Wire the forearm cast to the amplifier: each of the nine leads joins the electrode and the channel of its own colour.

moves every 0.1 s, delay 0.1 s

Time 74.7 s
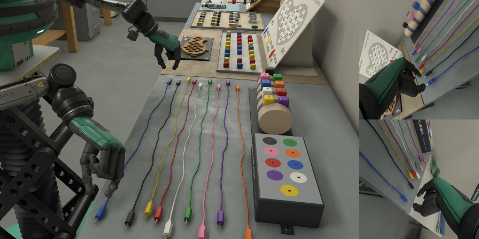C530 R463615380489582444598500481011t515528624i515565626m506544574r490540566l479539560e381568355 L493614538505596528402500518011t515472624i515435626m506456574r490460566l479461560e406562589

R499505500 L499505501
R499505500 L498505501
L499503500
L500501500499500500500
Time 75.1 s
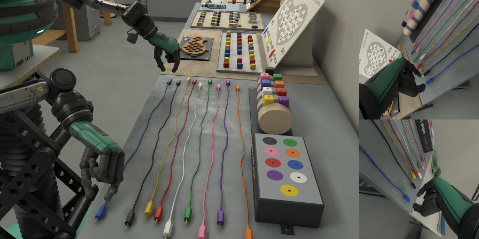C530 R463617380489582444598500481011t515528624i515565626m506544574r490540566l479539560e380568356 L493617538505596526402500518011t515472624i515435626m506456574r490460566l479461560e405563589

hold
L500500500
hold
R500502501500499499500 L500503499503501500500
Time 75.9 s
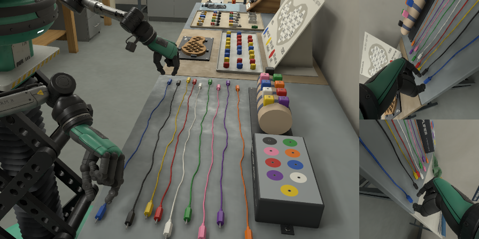C530 R463619381490582444598500482011t515528624i515565626m506544574r490540566l479539560e380569356 L492619538506594534402500519011t515472624i515435626m506456574r490460566l479461560e406565588

R500511501 L500513499505501499500
R500512501 L500512500
R500510500 L500510500
R500509500 L500509500
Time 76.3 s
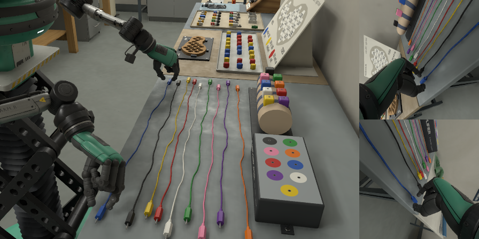C530 R463624381490582444598500482011t515528624i515565626m506544574r490540566l479539560e379571358 L492625537509590542402500521011t515472624i515435626m506456574r490460566l479461560e407569585

R500507500 L500507500
R499506500 L500505500
hold
R500502500500500500500
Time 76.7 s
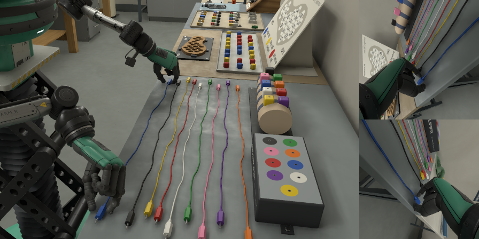C530 R463627381490582443598499482011t515528624i515565626m506544574r490540566l479539560e379572359 L493627537509590542402500521011t515472624i515435626m506456574r490460566l479461560e407570584

Li500499500
hold
Rt501502501i501497500 Lt500498500i500503500
Rt501505500i501494500 Lt500495500i500505500
hold
Rt501506500i501493500 Lt500496500i501507500
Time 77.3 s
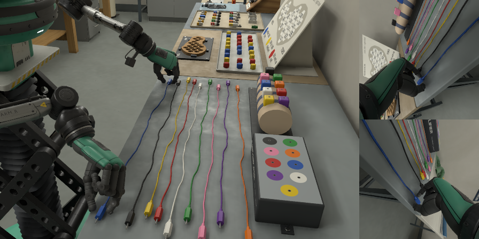C530 R463626381491582443598499482010t514529625i515564626m506544574r490540566l479539560e379572359 L493627537509590542402500521009t515470624i515436626m506456574r490460566l479461560e407570584

Rt500505500i501492499 Lt500496500i501507499
R498502500t500504500i501491499 Li501508499
Rt500505500i501491499 Lt500496500i501508499
Rt500503499i501493498 Lt501499500i501505499
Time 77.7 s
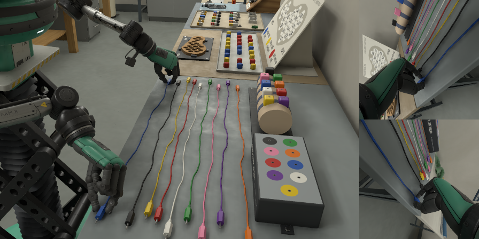C530 R464626381491582443598499482003t515534625i515560627m506544574r490540566l479539560e379572359 L493627537509590542402500521003t515466624i515440626m506456574r490460566l479461560e407570584

Rt501507497i502489496m500500498r500500498l500500498 Lt501494498i502509497m500500498r500500499l500500499
Rt502511496i503485494m500500497r500500497l501500497 Lm500500497r500500497l500500497
R498502500t502512496m500500497 L498502500t501491498i502510497m500500497
R496500502500499501500t501509497i502489496m500500497r500500497l501501497 L492501500500499501500m500500497r500500497
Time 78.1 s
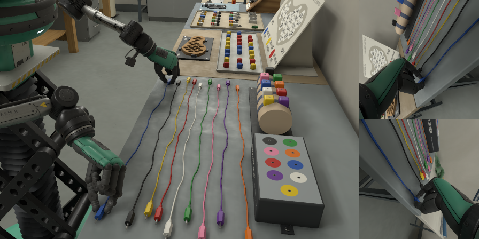C530 R463626381491582443598499482001t515535624i516558626m506544573r490540565l478539559e379572359 L493627537509590542402500521001t515465624i516442626m506456573r490460565l478461559e407570584

R492499503500498501500t501507498i501491497m500500497r500500497 L485500500500498501500m500500497r500500497l501499498
R490499504500498500500t501508498m500500497l500500498 L478500500500497501500m500500497l501499498
R490499504500497500500m500500497r500501498l500501498 L475500500500496500500
R492500505t501508498i501493498m500500497r500501498 L478501500500496500500m500500498r500499499l500500499
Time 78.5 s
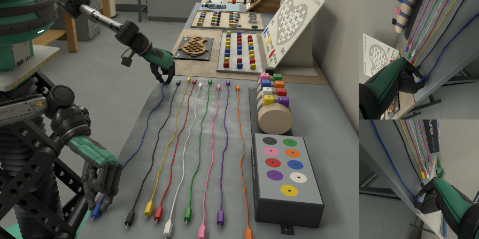C530 R461626382491582443599499484001t515535624i516557626m506544569r490540561l479540555e378571358 L489627537508590542402500519000t515464625i516442626m506456570r490460562l479460556e404569585

R494500504500498500500t501505499i501496499m500500499r500501499 L484501500t501494498i501507498m500500499
R496501502t500501500i500498500m500500501r500500501l500499501 L492501500t500498499i500502499m500500501
Rt500499500i500500499r500499501l500499501 L497501500500499501500t500501500i500499500m500500501r500501501l500500501
Rt500498500i500500499 Lt500501500i500499500
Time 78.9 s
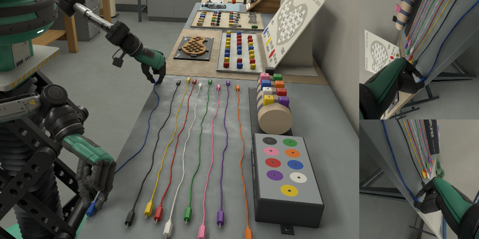C530 R458626384493582443599499487001t515535625i516558626m506544567r490541560l479541554e376569357 L481627537507591542401500515001t515465625i516442626m506456568r490459560l478460555e400568586

Rt500497500i500501500 L499501500t500502500i500498500
Rt500497500i500502500 Lt500503500i500497500
Rt500494500i499507500m500500501r500500501l500500501 Lt500506500i499494500m500500501
Rt500496500i499507499m500499503r500500502l501499502 Li499493499m500500502r500500502l500500501
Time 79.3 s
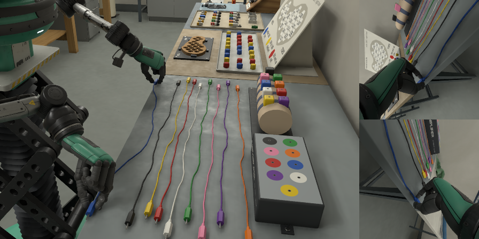C530 R458626384493582443599499487005t515532625i516559626m506544568r490540561l478540555e376569357 L481627537506591542401500514004t515467625i516440626m506456569r490460561l478460556e400568586

Rt500498500m500499504l501499504 Lt501503500i499493499m500500502l500500502
Ri500501500r500500502 Lm500500502r500500502
Rm500500502r500500502l500500502 Lt500499500i499497500m500500502r500500502l500500502
Rm500500502r500500502l500500501 Lm500500502r500500502
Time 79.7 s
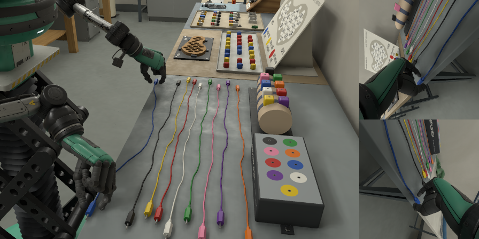C530 R458626384493582443599499487011t514529625i515566625m507543572r490540563l479539558e376569357 L481627537506591542401500514012t515471625i515434625m506456571r490460563l478460557e400568586

Ri500499500r500500502l500500501 Lm500500502r500500502
Ri500499500 Li500502501l501501501
Lm500500502l501501501
Li500503500
R500500500498501498500 L500501500503499497500i500503500
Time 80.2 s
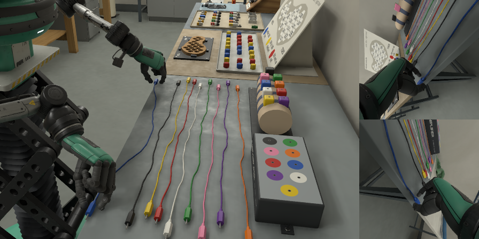C530 R458626384493582443599499487010t515529625i515565626m507543574r491540565l479539559e376569357 L481627537506591542401500514011t515471625i515433626m507456574r490460566l479461559e400568586

R499501501494501494500 L499502500507498492500
R498502501491502491500 L498503499510497488500i500502500
R498502501490502490500 L498503499511496487500
R499501501490502490500 L498503499511496487500i500501499
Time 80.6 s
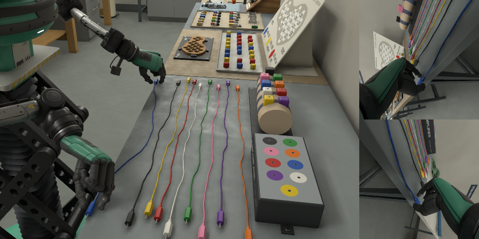C530 R458627383499577436598489485010t515529625i515565626m507543574r491540565l479539559e375571359 L481628537515585551401510512010t515471625i515436626m507456574r490460566l479461559e398571583

R499502502490502490500 L499502499512496486500i500500499
R499502502489502489500 L499503499512496486500i500499500
R498502501489503489500 L499503499512496486500
R498502501489502489500 L499503499511496487500
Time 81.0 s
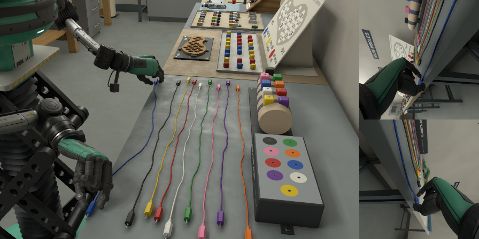C530 R458627384507566426595473485010t515529625i515565626m507543574r491540565l479539559e374576363 L481628537526572564404527510010t515471625i515436625m507456575r490460566l479461559e396578577

R499502501490502490500e503511510 L499502499511496487500
R499502501490502490500 L499502499512496487500
R499502501490503490500 L499503500512496486500
R499502501492502492500 L499502499509497489500
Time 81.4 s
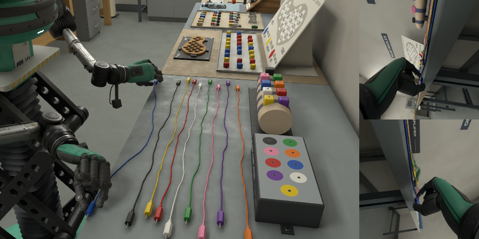C530 R458627384513554417590458487010t515529625i515565626m507543574r491540565l479539559e374581368 L481628537534555576410542510010t515471625i515436626m507456575r490460566l479461559e395584570

R500501501495501496500
L500500500
R500500500500500500500 L501500501500500500500
hold
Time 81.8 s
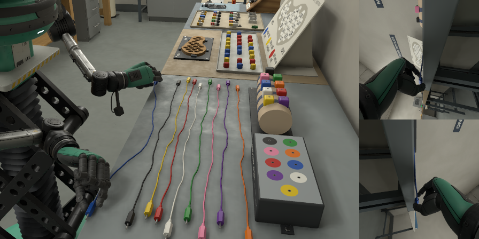C530 R458627384515548413587452488010t515529625i515565626m507543574r491540565l479539559e375583371 L481629537537548580413549511010t515471625i515436626m507456575r490460566l479461559e395587567

L500500500
R500500499499500500500 L500500500501500500500
R500501500495502500500 L500501499505497500500
R501502501491505501500 L501501499509493499500
R501503501489507502500 L501502498511491499500
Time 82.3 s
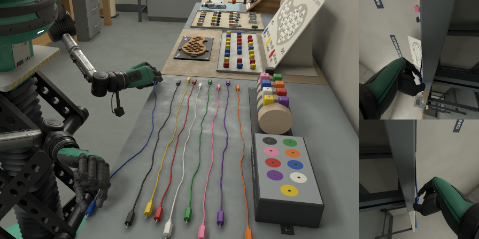C530 R458627384515547413587452489010t515529625i515565626m507543574r491540565l479539559e375584371 L481629537537547580413549511010t515471625i515436626m507456575r490460566l479461559e395587566

R502503500488507501500e505514519 L501502498512491499500
R502503500488506501500e501514522 L501502498512491500500
R501502501489506501500e498513524 L501501498511491499500
R500502501492505502500 L500501498508493499500
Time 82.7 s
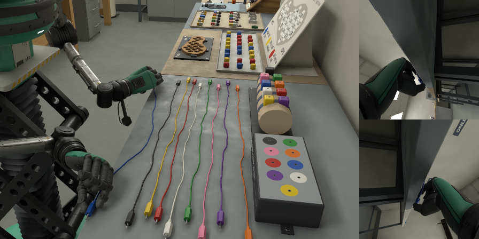C530 R458628383505531405586451489010t515529625i515565626m507543574r491540565l479539559e377590379 L481629537526531591413548508010t515471625i515436626m507456575r490460566l479461559e398593557

R500501500494503501500e498506513 L500501499506496500500
hold
hold
hold
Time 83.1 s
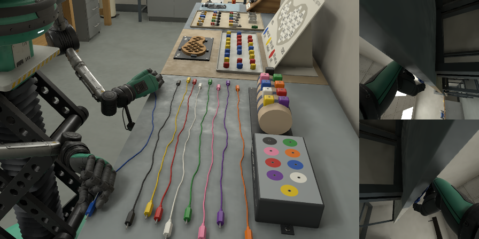C530 R458628383500523403587451489010t515529625i515565626m507543574r491540565l479539559e376592385 L481629536520522595413548507010t515471625i515436626m507456575r490460566l479461559e400595552

Rt500504500i500497500 Lt500496500i500503500
Rt500506500i500494500 Lt500494500i500505500
Lt500494500i500505500
Rt501505500i501494500 Lt500494500i501506500
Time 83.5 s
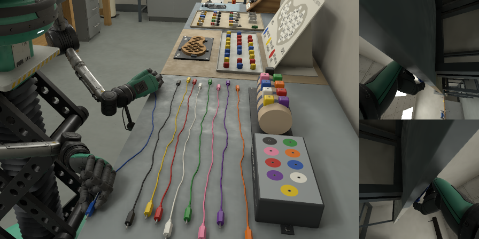C530 R458628383500523403587451489004t515533625i515561626m507543574r491540565l479539559e376592385 L481629536520522595413548507004t515467625i515439626m507456575r490460566l479461559e400595552

Rt501505500i501494500 Lt500495500
Rt501505498i501494498 Lt501494498i501507498m500500499
Rt502516494i503483493m500500498r499501498l500501498 Lt502483493i503518493m500500497r500499498l500500498
Rt503527488i505473487m500500497r500500497l501500497 Lt503472487i505528486r500500497
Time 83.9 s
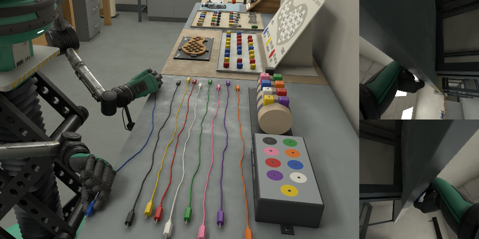C530 R458628383500523403587451489001t515535625i516558626m507543574r491540565l479539559e376592385 L481629536520522595413548507001t515464625i516441626m507456574r490460566l479461559e400595552

Rt504530486i506471485m500500497 Lt504470485i506530484m500500497l501500497
Rt504530486i506470485m500500497r500500497l501500497 Lt504470486m500500497r500500497
Rm500500497r500500497 Lm500500497r500500497l501499498
Rm500500497l500500498 Lm500500497l500500498
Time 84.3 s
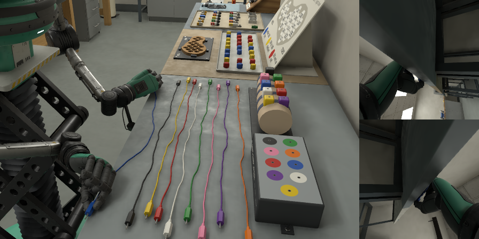C530 R458628383500523403587451489000t515537624i516557625m507543570r490540562l479539556e376592385 L481629537520522595413548507000t514463624i516442625m507456570r490460562l479461556e400595553

Rm500500497r500500497l500500498 Lt505470486m500500497r500500497l500500498
hold
R500495501504500500500m500500497r500501497l500501498 L499495499496500500500m500500497r500499497l500499498
R500487503511499499500 L499487498489501502500
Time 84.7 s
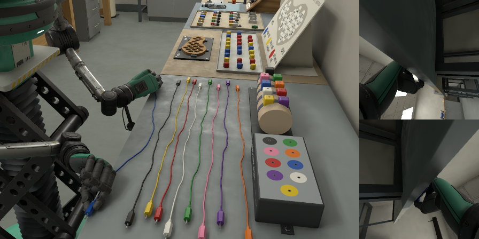C530 R458628383500523403587451489000t515537624i516557626m507543567r491540559l479539553e376592385 L481629536520523595413548507000t514463624i516442625m507456567r491460559l479460554e400595552

R502479505517498499500m500500497l500501498 L501477495483503503500m500500497l500499498
R507476506519498499500m500501498r499501499l500501499 L505471491481504503500m500500497r499499498l500499498
R515476508520498498500 L510468486481504503500
R522476508520498498500 L515466483481503503500
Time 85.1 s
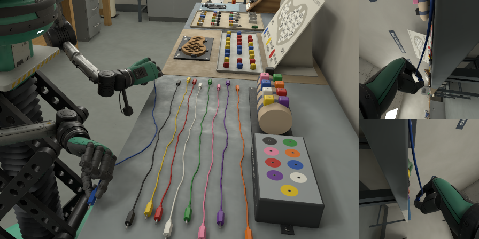C530 R460621386503544410586454480000t515537624i516557626m507544564r490541557l478541552e373590382 L482620534522544587411545499000t514463624i516443625m507456563r490459557l478459552e397593556

R526476509519497498500m500501499r500502499l500501499 L518465481481503503500t506470486m500499499r500498499
R527476509519497499500 L520465481481503503500
R527477508519498499500 L521465482481504503500
R529477507520498498500 L522467482481504503500
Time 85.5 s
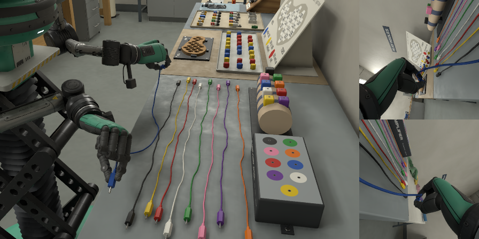C530 R469614389506564424586458472000t515537624i516557626m507545563r490543556l478542551e376591382 L488609527522564574409540493000t515463624i516443625m507455562r490457556l478459551e399595553

R531479506520498498500 L524470482481503503500
R533480505520497498500e525507507 L527473481480503504500
R538482504519498499500e532507509 L531475480481503503500
R546483503518498499500e540506512 L537477479482503503500e540503470
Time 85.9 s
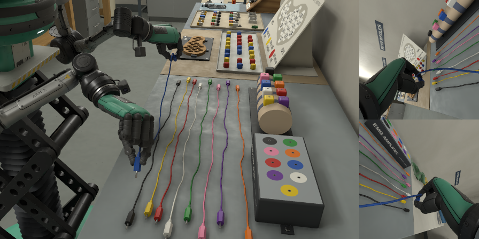C530 R483605393510584447587466463000t515537624i516557626m507545563r490543556l478542551e384594386 L499597517521584550406532486000t515463624i516443625m507455562r490457556l478459551e408598544

R552484503517498498500e546504515 L542480479483503503500e549496480
R554487502516498498500 L545484479483503503500e552490490
R555489500516498498500 L546487480484503502500e550486496
R555490499516498499500 L546489481484503502500e546483498
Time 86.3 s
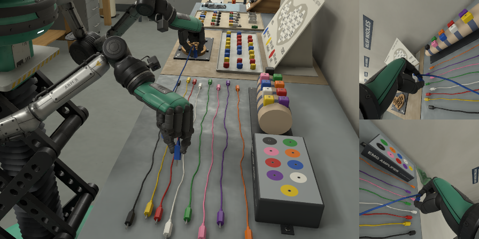C530 R503600395512594468587474458000t515537624i516557626m507545563r490543556l478542551e401596391 L516590508518594528404524483000t515463624i516443625m507455562r490457556l478459551e426598535

R554491498516498499500 L546490481485503502500e543481500
R554491498515498498500 L546491481485502502500e539480497
R555492499515498498500 L547492481484502502500e536478496
R555493499515498498500e542476498 L547493481484502502500e534478495
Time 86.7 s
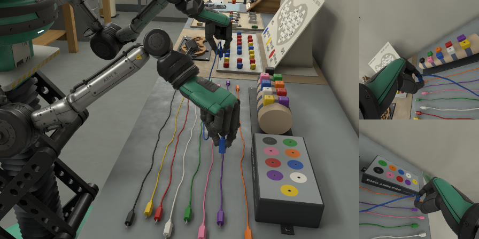C530 R523597395514598487588482456000t515537624i516557626m507545563r490543556l478542551e420592396 L532586500516598511403518483000t515463624i516443625m507455562r490457556l478459551e444590533

R555495498515499498500e540472494 L546494482484502502500e531476497
R553500497514499498500e537469491 L545499483485502502500e527477496
R549506499513499498500e533470498 L541505485486502502500e522479498
R542512500511499499500e527472498 L536512489489502501500e517483501
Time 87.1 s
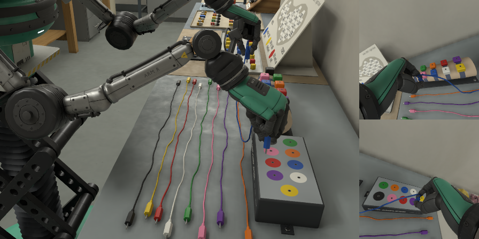C530 R547595396516598510589490456000t515537624i516557626m507545563r490543556l478542551e437581395 L553584491511598487402509483000t515463624i516443625m507455562r490457556l478459551e457580531

R534514501509500499500e522476500 L528515493491501501500e512488500
R527513500506500499500e517480499 L522514496493500500500
R517510500504500499500e511486500 L514510497495500500500
R507507499
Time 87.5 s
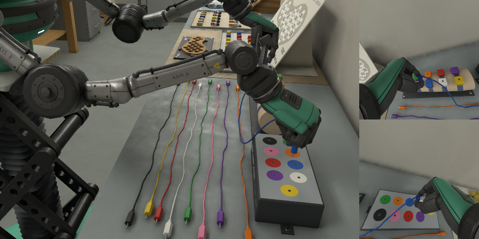C530 R561599398516596522590495456000t515537624i516557626m507545563r490543556l478542551e446570395 L564589487509596475401505484000t515463624i516443625m507455562r490457556l478459551e463575530

R501503498
L499501501t507470485i506529485
hold
hold
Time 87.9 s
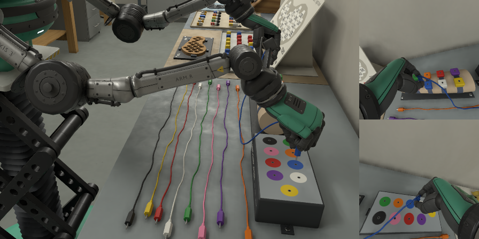C530 R562600397516596523589495456000t515537624i516557626m507545563r490543556l478542551e448568395 L564590487509596474401505484000t516463624i516443625m507455562r490457556l478459551e463574530

hold
Lt502470486i506529485
hold
hold
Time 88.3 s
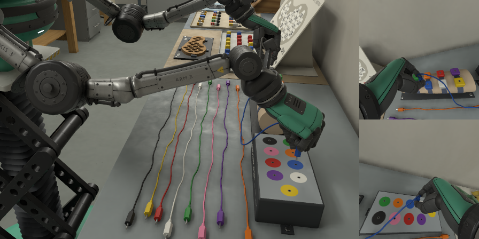C530 R562600397516596523589495456000t515537624i516557626m507545563r490543556l478542551e448569395 L565590487509596474401505484000t519463624i516442625m507455562r490457556l478459551e463574530

R501502503 L501502498500500501500
R503506507 L502506494500500502500e503496500
R504508508501500500500 L502508493e504495502
R503509505 L501509495500499501500e502497504
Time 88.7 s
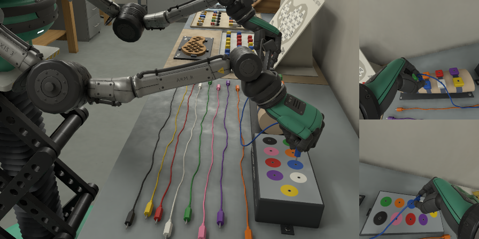C530 R563602399516596523589495456000t515537624i516557626m507545563r490543556l478542551e448569395 L565592486508596474401503484000t519463624i516442625m507455562r490457556l478459551e464574529

R501508503 L500508497t500471486i506530485
R500508501 L500508499
R499507500 L500507500
R500507500 L500508500
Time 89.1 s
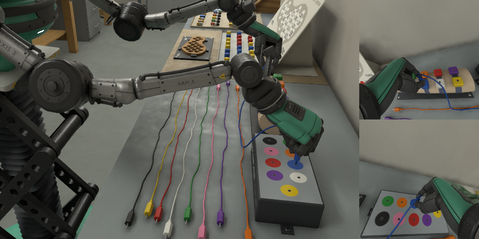C530 R563605400516596523589496455000t515537624i516557626m507545563r490543556l478542551e448569397 L565595485507596474401503483000t518463624i516442626m507455562r490457556l478459551e464573530

R500506500 L499506500
L499504500
hold
hold
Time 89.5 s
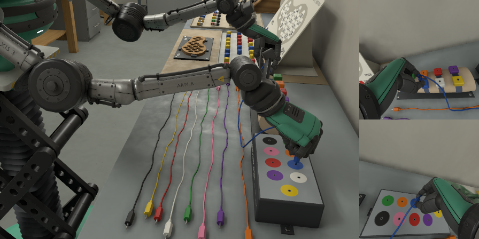C530 R563606400517596523589495455000t515537624i516557626m507545563r490543556l478542551e448569397 L565596485508596474401503483000t518462624i516442626m507455562r490457556l478459551e464574530

R499508499t505533484i507466481 L500508500t501467483i507535480
R498512499t506536481i508463478 L500511500t501464481i508537478
R498515499i508463477 L499514501i508538477
R499517499 L499516501t501463480
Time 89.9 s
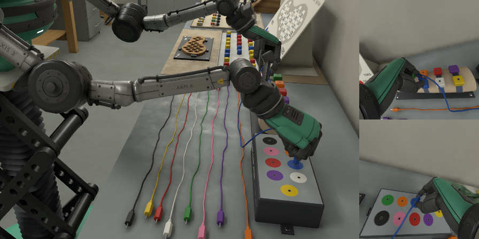C530 R563607400517596524589495456000t515537624i516557626m507545563r490543556l478542551e448569397 L565597485508596474402504483000t517462624i516442626m507455562r490457556l478459551e463574530

R499519499 L500518501
R499519499 L500520501
R499517498
Rt505537480 Lt504463479
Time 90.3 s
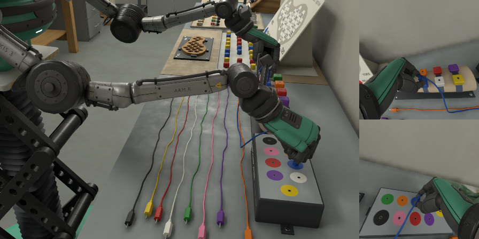C530 R563609400519595524589494456000t516537624i516557625m507545563r490543556l478542551e448570397 L565599485509596473402505483000t517462624i516442625m507455562r490457556l478459551e463575530

L501516502
hold
hold
R500508499 L501508501
R501501500t503529487i505470485 L501501500t501471487i505530485
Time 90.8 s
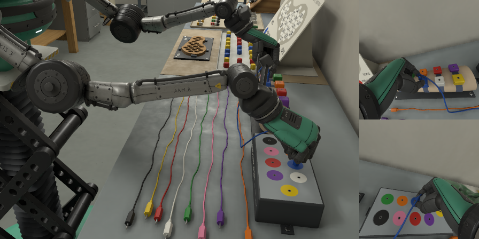C530 R563609400519595524589494456000t516538624i516557625m507545563r490543556l478542551e448570397 L565599485509596473402505483000t518461623i516442626m507455562r490457556l478459551e462575530

R501500500t501510497i502489496 L501500500t500490496i501511496
Rt501500500i500501500 Lt501500500i500499500
Rt501499500 Lt501501500
Ri499502500 Li500498500
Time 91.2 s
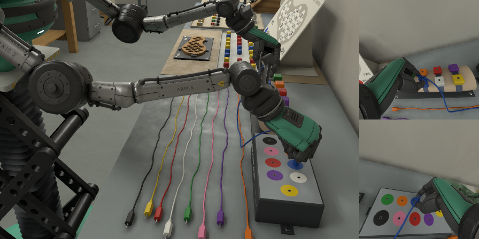C530 R563608400517596523589495455001t516536624i517558626m507545563r490543556l478542551e448569397 L565598485508596474401503483000t518463624i516441626m507455562r490457556l478459551e463575530

Rt500498499i499501499 Lt500502500i500498500
Rt500495499i499504499m500500502r500499501l500499501 Lt499505499i499496499m500500502r500501501l500501501
Rt499494500i499505500m500501504r500499502 Lt497506500m500503504r500501502l501502503
Ri499503500m500499505r500498506l501498505 Li499498500m500501505r500502506l500502505
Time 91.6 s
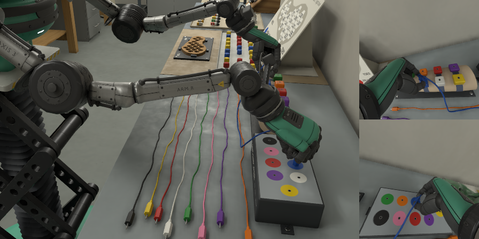C530 R563609400516596523589496455006t516532623i516562625m507545564r490542556l478541551e448569397 L565599485507596474401503483006t518467624i516437625m507455563r490458556l478459551e463575530

Rt499498501m499498508r500499504l501499504 Lm499501508r500501504
R500498500r500497505l501499506 L500498500
R500491499499500500500t500501500r500498504 L500491501501501500500t499500500r500502503l501500502
R500481498498500501500m500500502l500499504 L500481502502501500500m500500502r500502503
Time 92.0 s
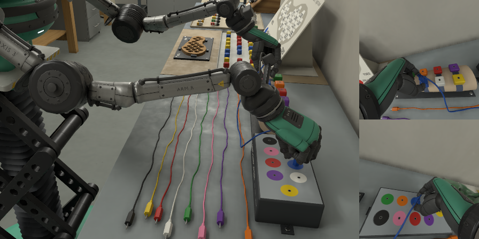C530 R563609400516596523589496455010t515529624i515564625m506543571r490541561l479540556e448569397 L565599485507596474401503483010t516470624i515435626m506457570r490459561l478461556e463575530

R500471497497499501500m500500502l500500502 L500471503503501500500m500500502r500501503l501500502
R498465497496498501500t500499500i500501500r500501501l500500501 L499465504504501500500t500501500i500499499m500500502r500500502l500500502
R490465495493498502500r500501501 L492465509507502500500m500500502
R480470493491497504500r500501501 L483470515510503501500i500499500r500500502l500500502
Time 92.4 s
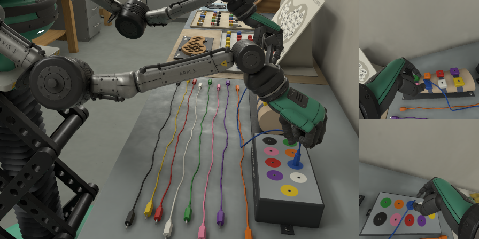C530 R563597398515597519590494457010t515529624i515565625m506543574r490539565l478539559e449567396 L565587487507597478401504485010t515471624i515435625m506457573r490461564l479461558e466571530

R466486491488496505500r500501501 L471486522513504501500r500499501
R456502490486495506500 L462502527514505501500r500499501
R450514489485495506500e467523475 L457513530515505501500e478516536
R450514489486495506500 L457515531516505501500
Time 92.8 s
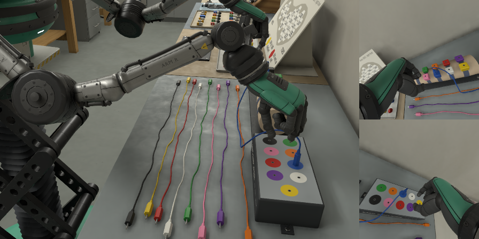C530 R551592395509599505592493462011t515529624i515565625m506543574r490540566l478539559e443572390 L555582495506600493401505490011t515471624i515434626m506457574r490460566l479461560e463572538

R450515489486495506500 L457515530516505501500
R450515490485495506500 L456516530516505502500
R450515490485495507500 L456515530516505502500
R450515489485495507500 L457516530517505502500
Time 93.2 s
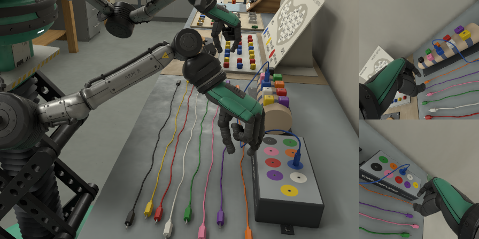C530 R531598390503599485595493470011t515529624i515565625m506543574r490540566l478539559e429579380 L538588507505599514400506498011t515471624i515434626m506457574r490460566l479461560e453577552

R450516489484495507500 L458518529517505501500
R450517489484495507500 L460521528517505501500
R450518490486496506500 L462524526515505501500
R450518489488496505500 L465527525513504502500e471490531
